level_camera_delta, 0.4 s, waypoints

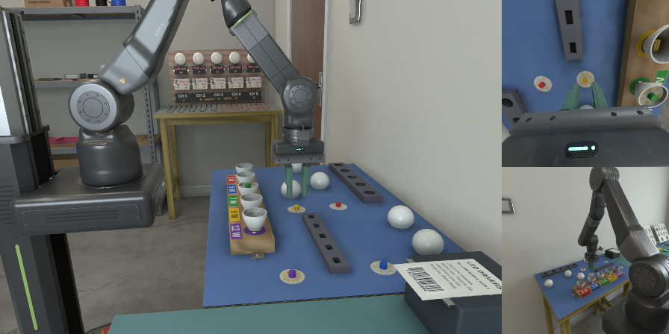R 101 300 802, 0 100 0, -100 0 -10, 24. Base. Camera 1148, -1 29 96, 100 2 0

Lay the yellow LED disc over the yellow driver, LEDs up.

R500532500 B500500500
